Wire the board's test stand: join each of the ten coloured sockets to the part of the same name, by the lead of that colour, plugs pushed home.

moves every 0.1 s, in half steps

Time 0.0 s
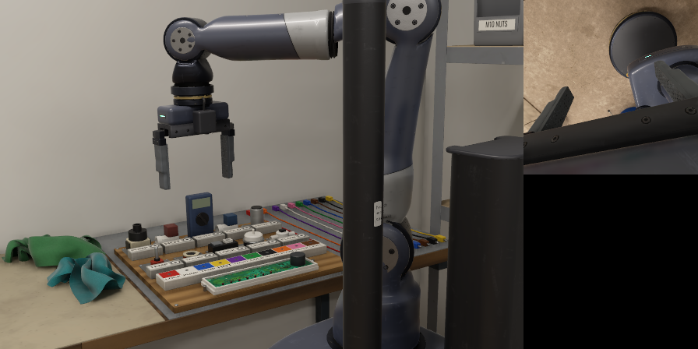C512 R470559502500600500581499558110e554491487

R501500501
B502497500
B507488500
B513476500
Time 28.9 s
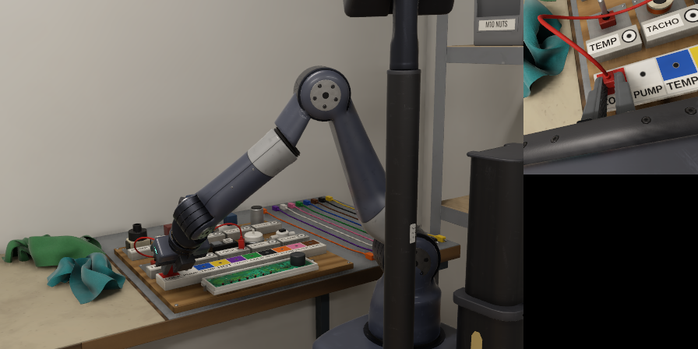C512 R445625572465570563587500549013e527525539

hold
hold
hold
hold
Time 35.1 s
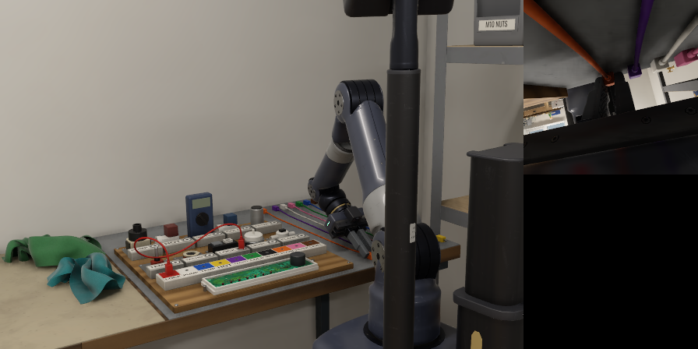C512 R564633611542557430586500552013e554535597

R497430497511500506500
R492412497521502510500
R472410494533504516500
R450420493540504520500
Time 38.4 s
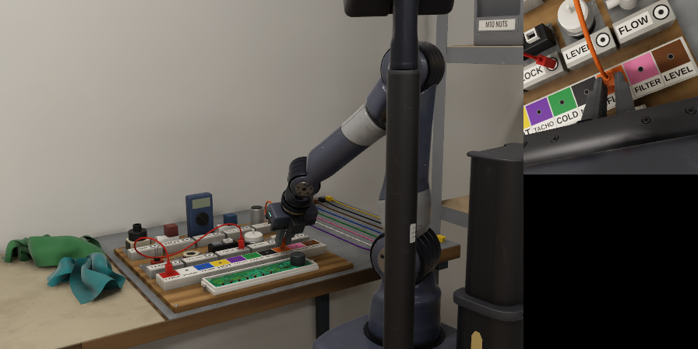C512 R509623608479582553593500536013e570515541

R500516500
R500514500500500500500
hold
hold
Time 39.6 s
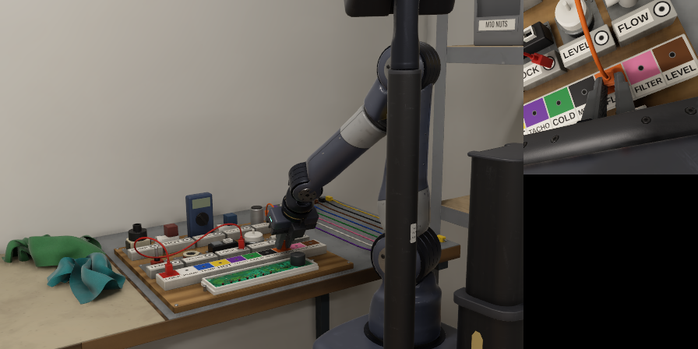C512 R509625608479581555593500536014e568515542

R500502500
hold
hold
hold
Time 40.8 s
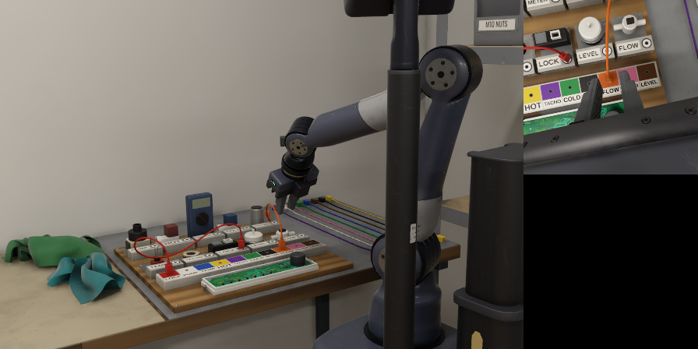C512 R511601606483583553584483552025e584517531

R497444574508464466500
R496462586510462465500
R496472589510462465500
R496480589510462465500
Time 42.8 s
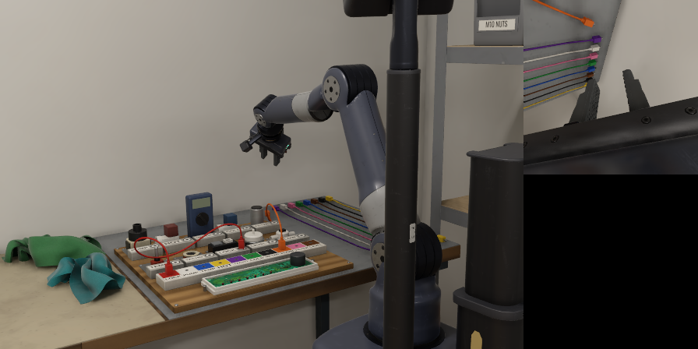C512 R504590695500569572417460539034e546527580

R496546575510462465500
R497560568510460465500
R497574559510460465500
R496586547508462466500
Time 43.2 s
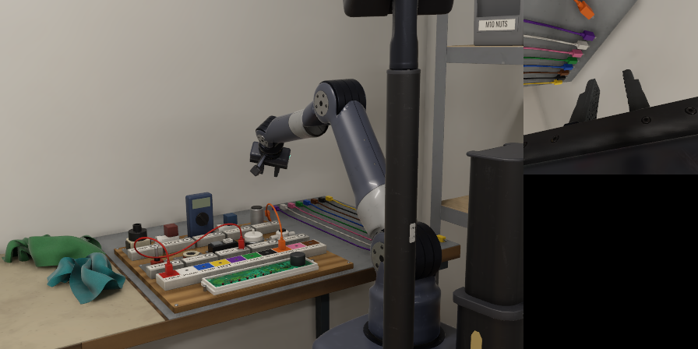C512 R503604710496565576402483509034e542535592

R496596535507466467500
R499594521507472473500
R500580511506480483500
R501560504503488492500
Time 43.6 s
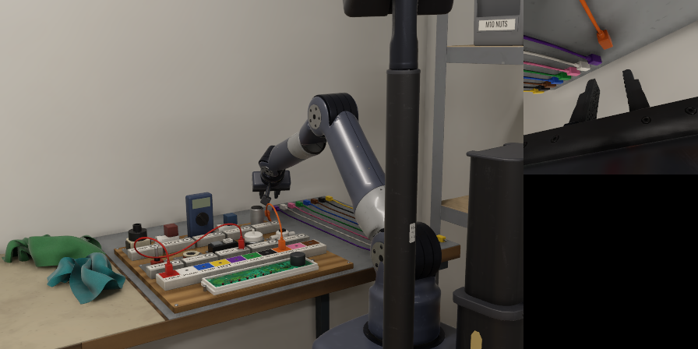C512 R502624714492563577400500490034e540544601

R501536501
R501514499
hold
hold
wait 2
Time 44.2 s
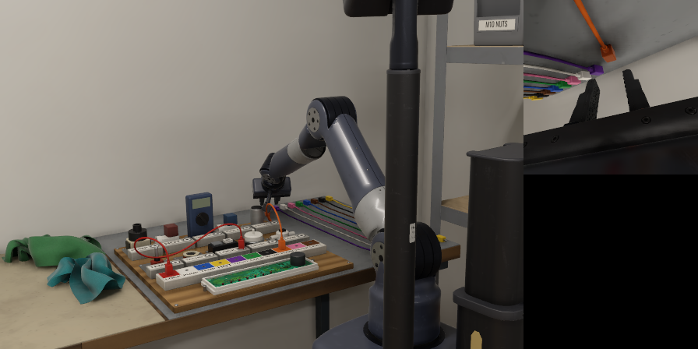C512 R502627714492563577401500489034e539546603

hold
hold
R503496497
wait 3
R496512499499496499491
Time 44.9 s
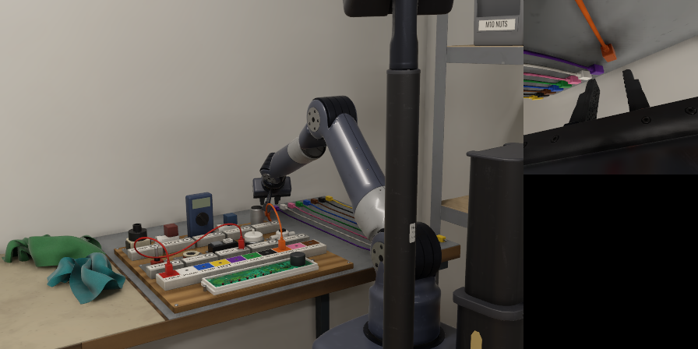C512 R502627714492563577401500489033e539545603

R490526496497490500500
R493530496497492500500
R499524499
R501518499
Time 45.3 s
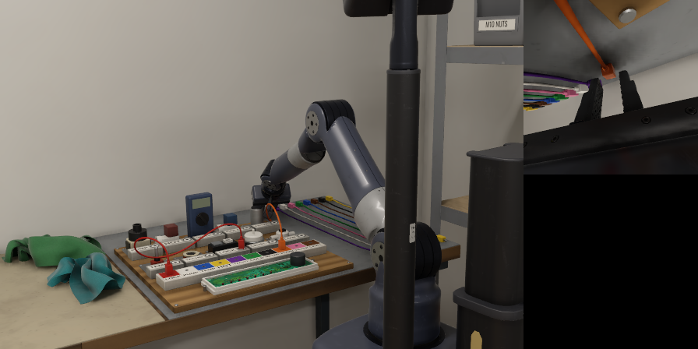C512 R501633714489564576401500485025e539548605

R501514499
R501506499
R501504499
hold
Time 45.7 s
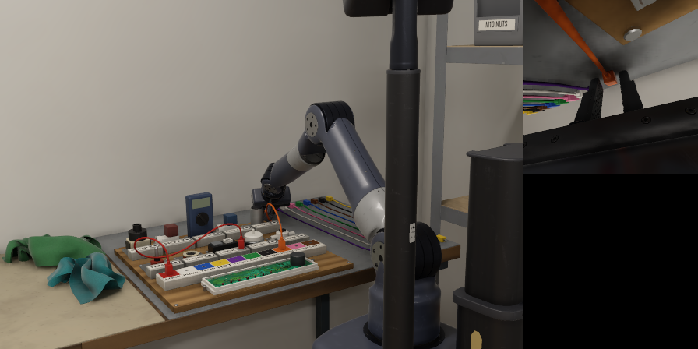C512 R501635714489564576401500485025e538549605

hold
hold
R501498499500500500475
hold
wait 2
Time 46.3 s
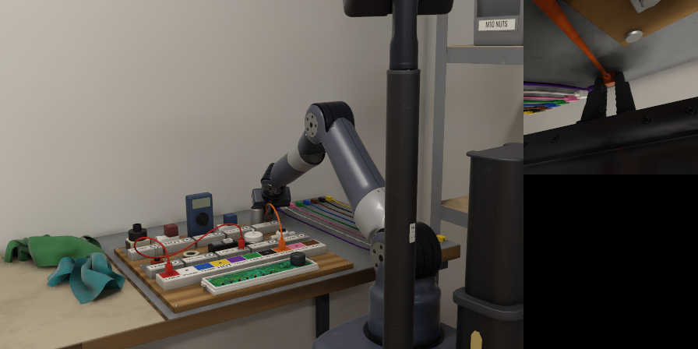C512 R501635714489564576401500485013e538549605

hold
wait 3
R501478499
R501456499499500501500
R501426499494508508500
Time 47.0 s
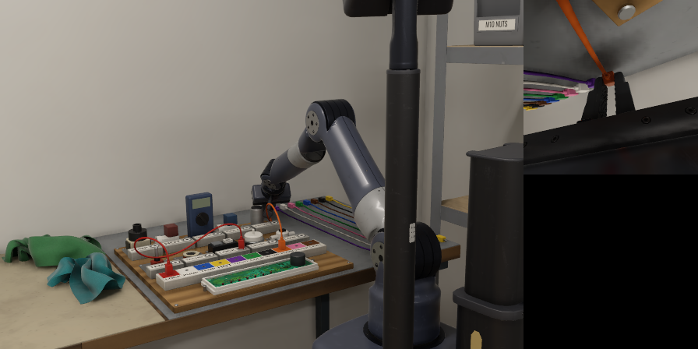C512 R501631714488564576401500485013e539547604

R503408497489516514500
R501396493482524521500
R503398489479528527500
R507406473476530530500
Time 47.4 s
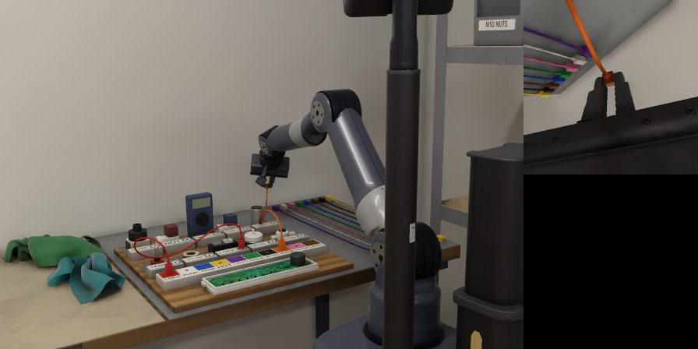C512 R501610713490571569401484503013e542541599

R513420456476532530500
R515434445476532530500
R518448436476532530500
R521458431475534528500
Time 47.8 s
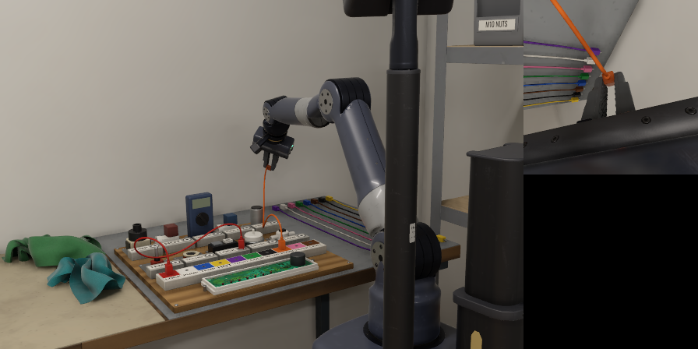C512 R504595702489581558411466530013e546533591

R521466428475534528500
R521474428476532530500
R521478428476532530500
R523480426475532531500
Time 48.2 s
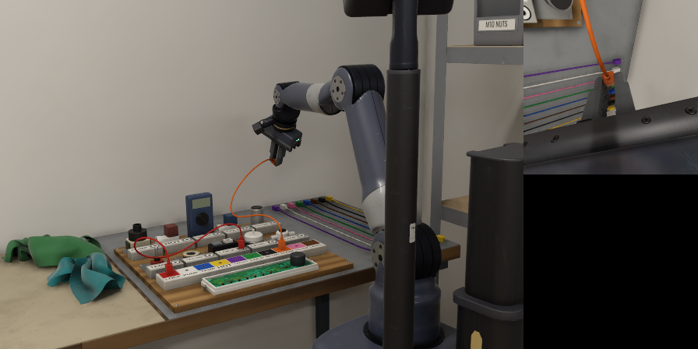C512 R508589687483587547431456557013e552526582

R521484428473532530500
R521486425475532528500
R521488428476532530500
R521490425476534530500
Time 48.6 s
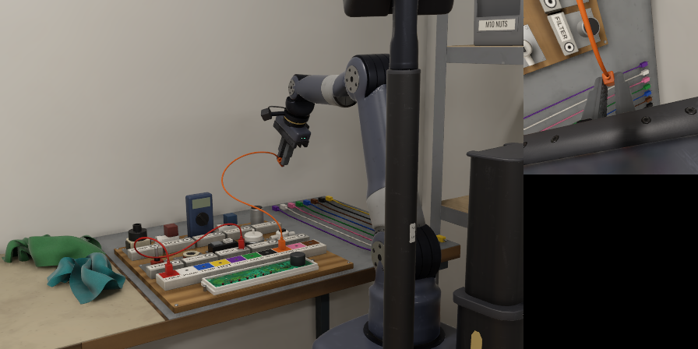C512 R513586671473590536458456579013e558521571

R523494424476532530500
R523500421475532531500
R521506422475532528500
R521516419475532528500
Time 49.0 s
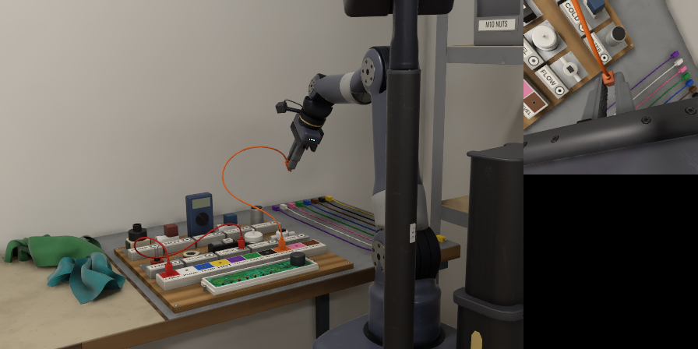C512 R517585657462588528485464592013e564517558

R523528424476532530500
R520548429475532531500
R517564435476532530500
R514580452476530527500
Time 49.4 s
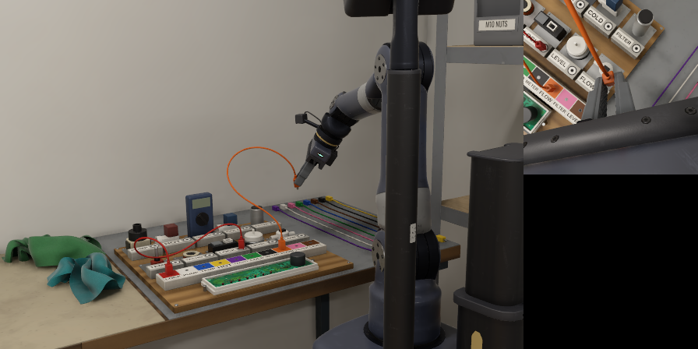C512 R521595639448582523518484597013e568515548

R510592465477528525500
R507594482484520518500
R504580493492512511500
R501556499
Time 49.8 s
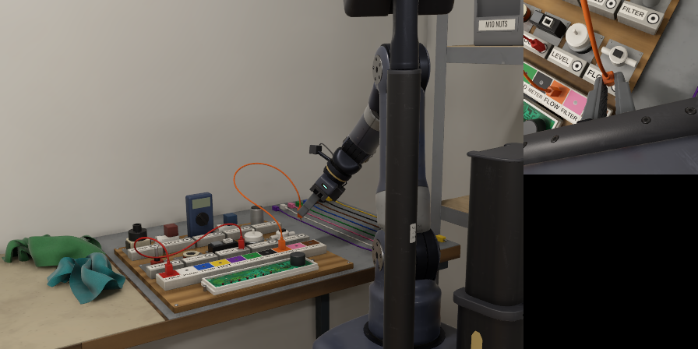C512 R523614634440577523535500594013e567516554

R501534499
R501516499
hold
hold
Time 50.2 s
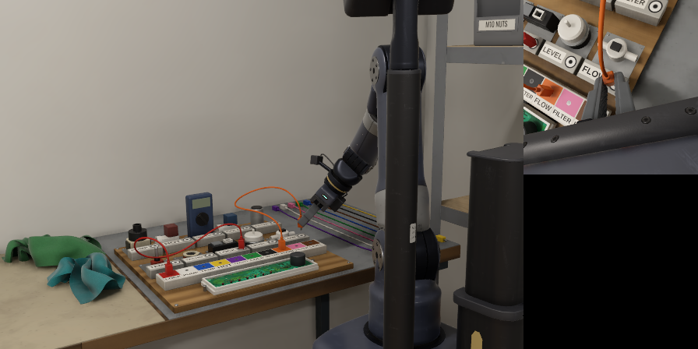C512 R523619634440577523535500594013e567517558

hold
hold
hold
R499500501
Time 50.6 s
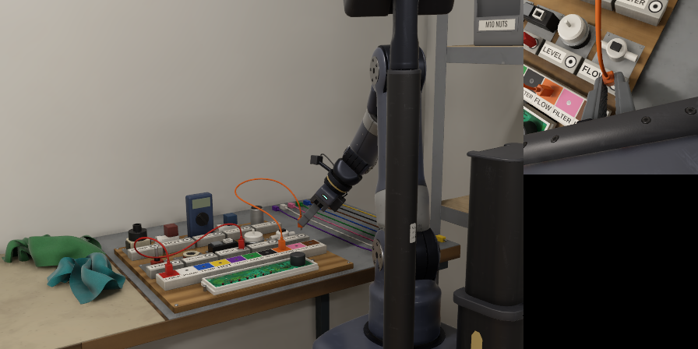C512 R523619634440577523535500594013e567517558

hold
hold
hold
hold
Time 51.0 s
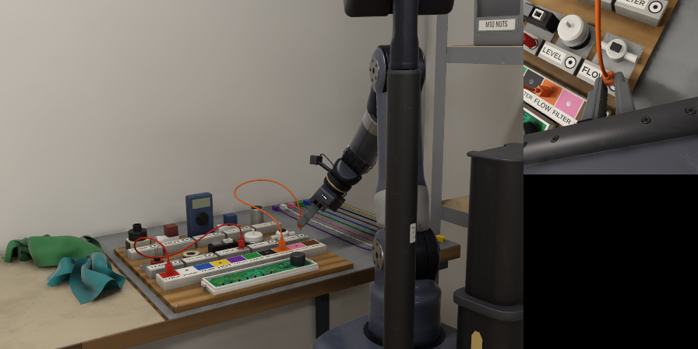C512 R523619634440577523535500594013e567517558

hold
hold
hold
R503510500
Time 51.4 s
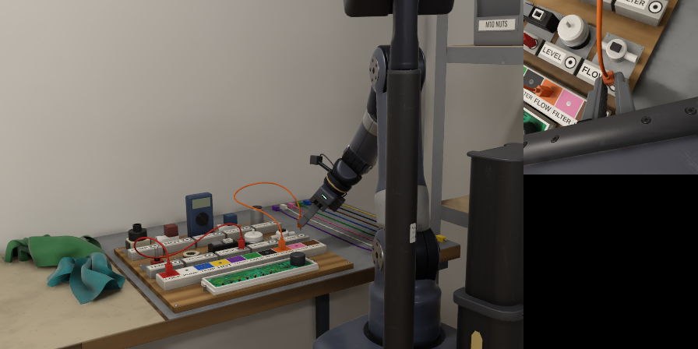C512 R523619634440577523535500594013e567517558

R504522501
R501522501
R500516500
R501514499
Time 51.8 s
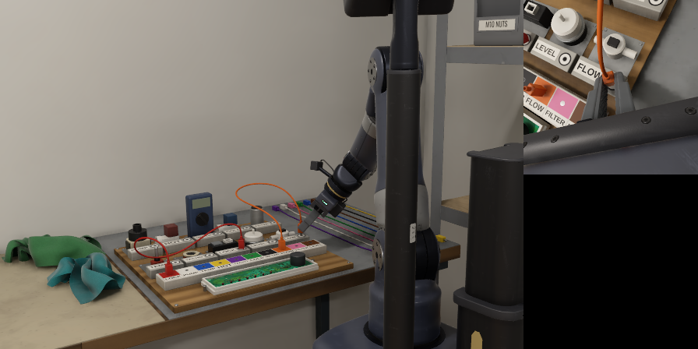C512 R523623634440577522535500594013e566517561

R501516499
R500514500
hold
hold
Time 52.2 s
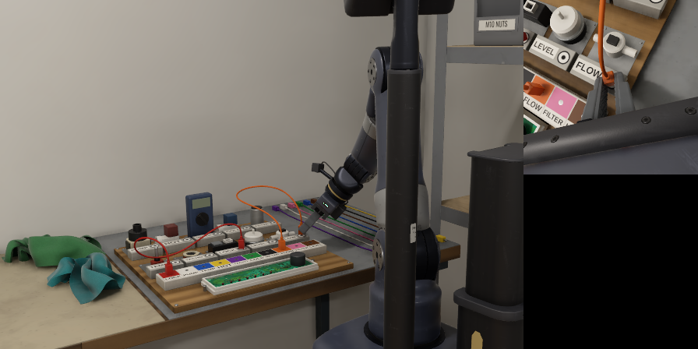C512 R523624634439576523535500594013e566517562

R500516500
R500520500
R500524500
R500522500
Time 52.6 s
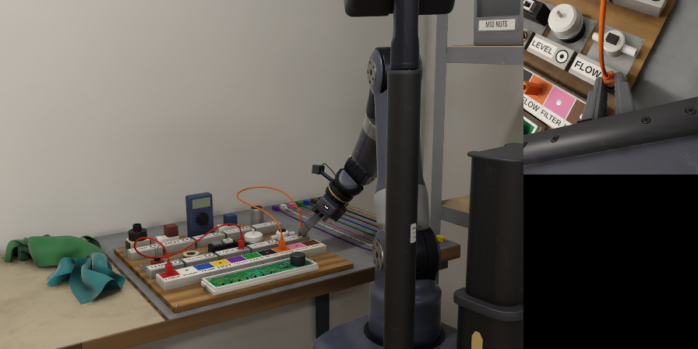C512 R524625634439576523535500594013e566518563

R500522500
hold
hold
R500512500
R500502500499502496510
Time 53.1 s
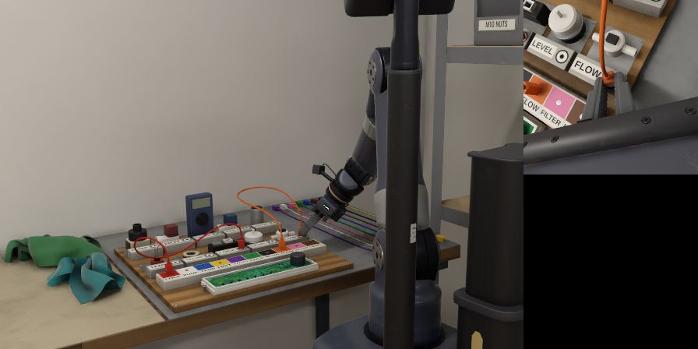C512 R524625634438575523535500594013e566518563

R500500500
hold
hold
hold
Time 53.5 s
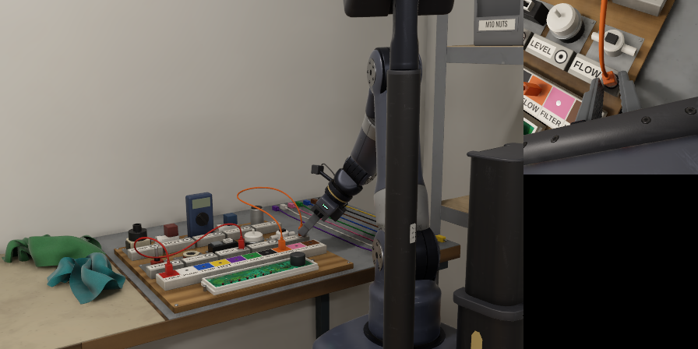C512 R523625634440576523536500593023e566518563

hold
R511484494
R524462490
R525432489
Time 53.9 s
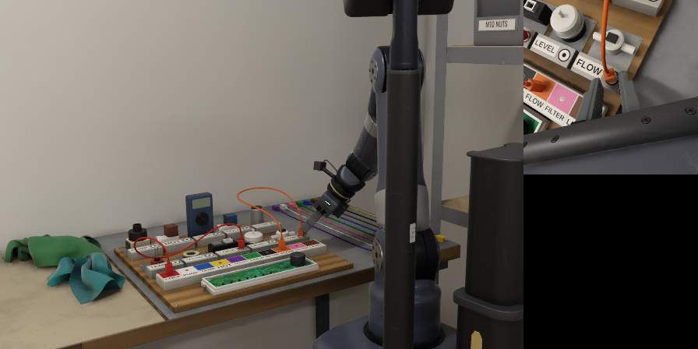C512 R526621633440576523536500593023e567517559

R520408491499500501500
R513398496490508507500
R504406504483518514511
R496424521476526521500
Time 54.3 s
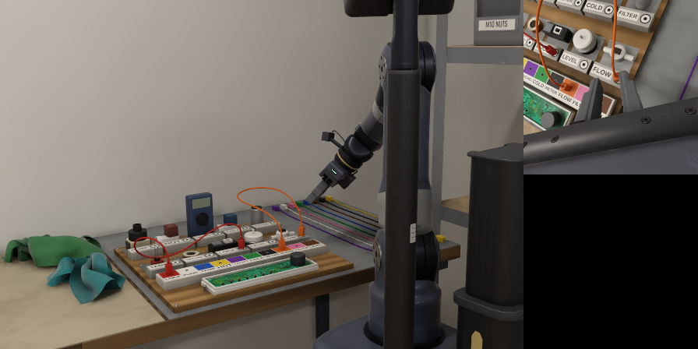C512 R529601633437575523542507591029e569515545

R490440538472532525500
R489462551469534525500
R486474557469534528500
R486488559469534528500
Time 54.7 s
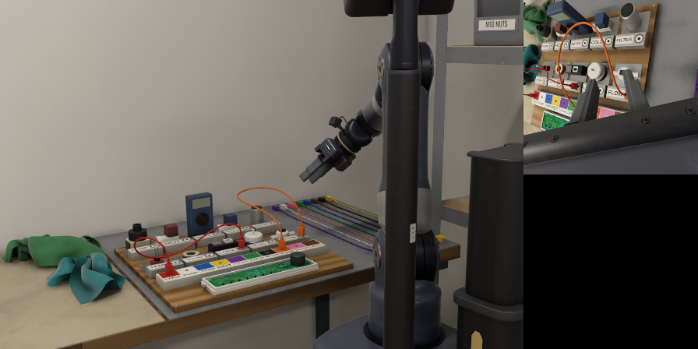C512 R526591643430567523558536573034e569516552

R487496558470534527500
R487500555470534527500
R489500554470536527500
R490502552470536527500
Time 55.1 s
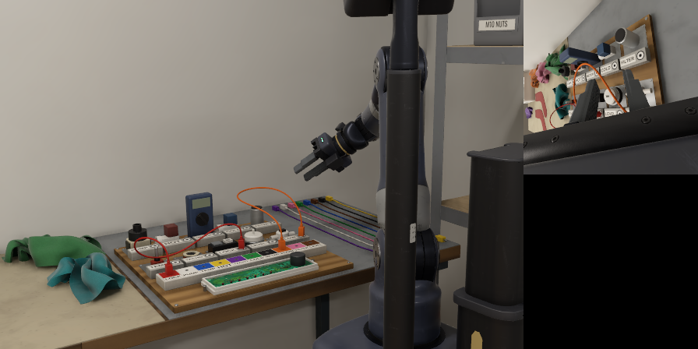C512 R523591655424558528564562545034e569518562

R490504550470534527500
R489506551470534527500
R489506548470534527500
R490508547472534525500
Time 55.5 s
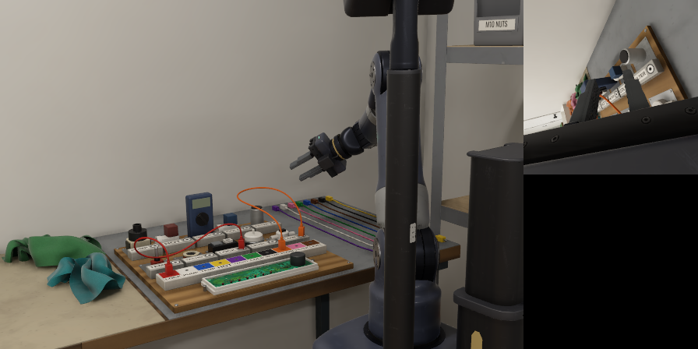C512 R521593666421550536557581513034e568520571

R489508548470534527500
R489506548470534527500
R490506547470534527500
R490506547472536525500
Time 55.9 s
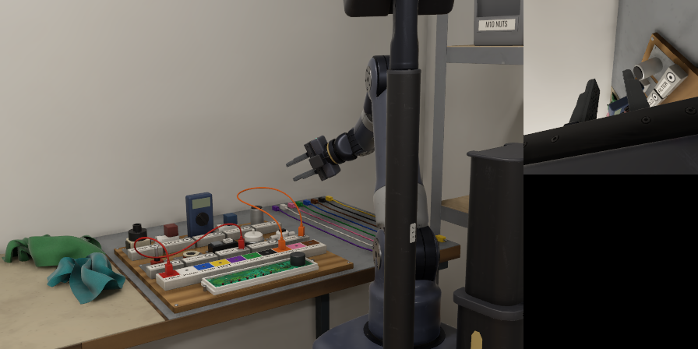C512 R518595676423544545539590480034e567523578

R490506547472534525500
R490504547470534527500
R493506547470534527500
R493506547470534527500
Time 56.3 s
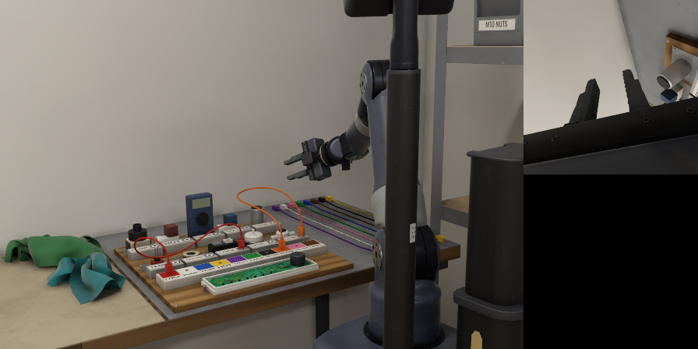C512 R516596687428541556513587453034e565525583

R490510547470534527500
R489510548470534527500
R490510550469534525500
R490512550469536525500
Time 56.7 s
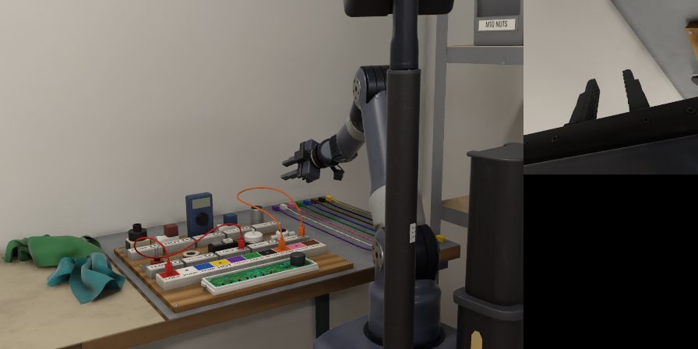C512 R514599697435541564483574435034e562528588

R492514548470536527500
R492516548470534527500
R493516550472534525500
R493520547473532524500
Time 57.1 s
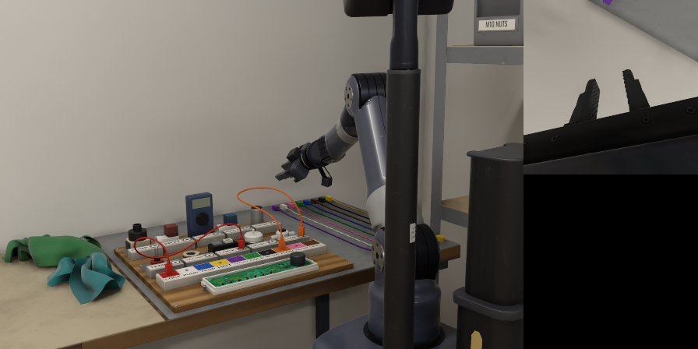C512 R512603708445544570452553429034e559533595

R493522544473530524500
R494522540476528521500
R493524538477526520500
R493526535477526520500
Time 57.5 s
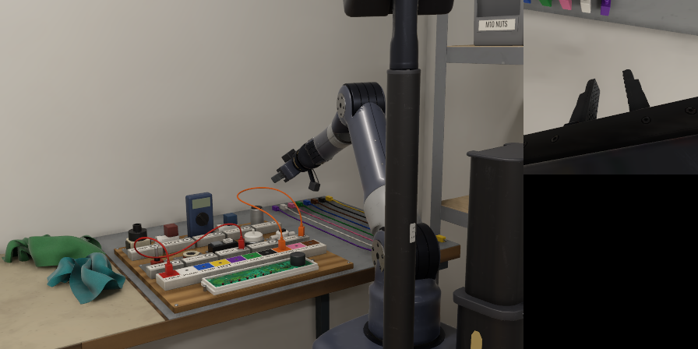C512 R510608718452549573431531434034e555539601

R494530534477526520500
R496536530479524518500
R497544528479524518500
R497552525480522517500
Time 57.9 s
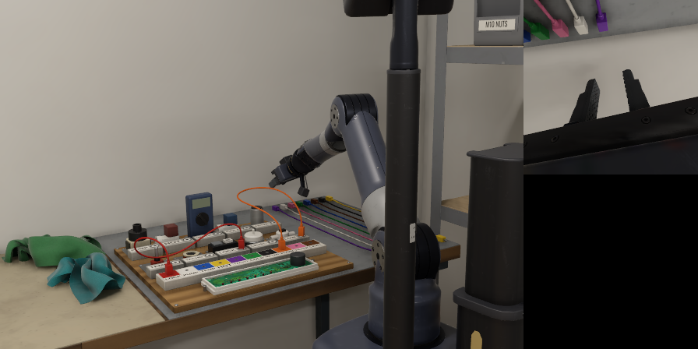C512 R509615724458554573419513443034e552546608

R497554520484518516500
R499544510492512508500
R500530503
R501512499
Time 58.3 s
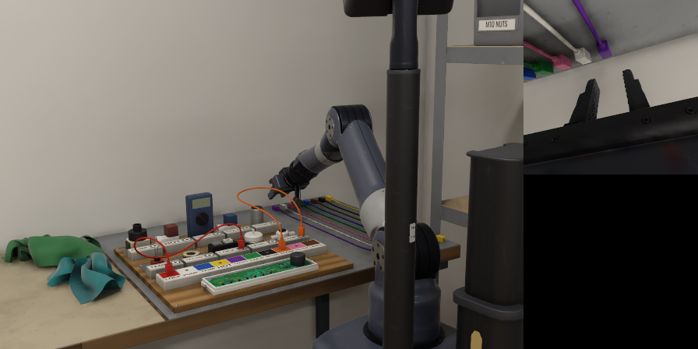C512 R508626728461558572412501452034e550552612

hold
R501498499
hold
R501502499500500500489
R499514496
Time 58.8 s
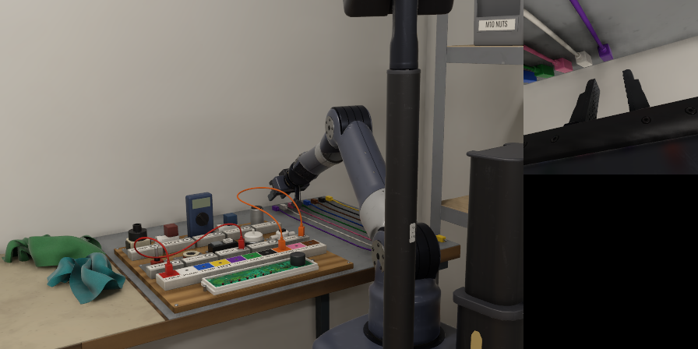C512 R508627728461558572412501452034e550552613

R496526496
R496528496
R500524497
R501516499
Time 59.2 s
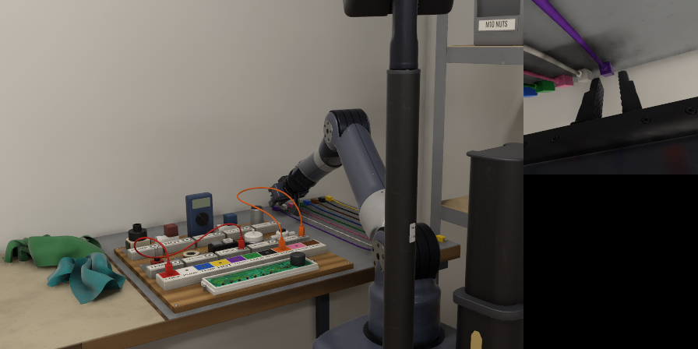C512 R508633727461558572412501452023e549555614

R501512499
R501506499501498501500
R501504499
hold
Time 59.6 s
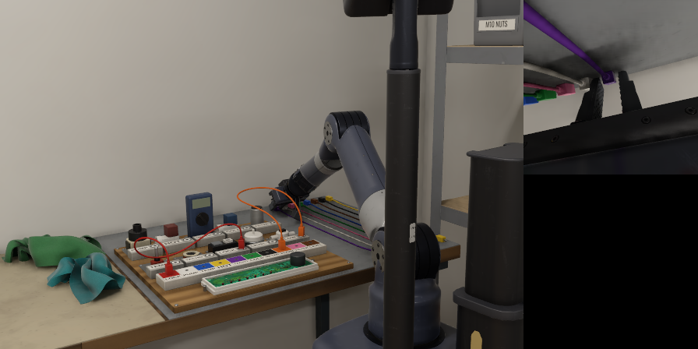C512 R508635727460557572413500452023e550556615

hold
R500496500500500500477
hold
R500498497
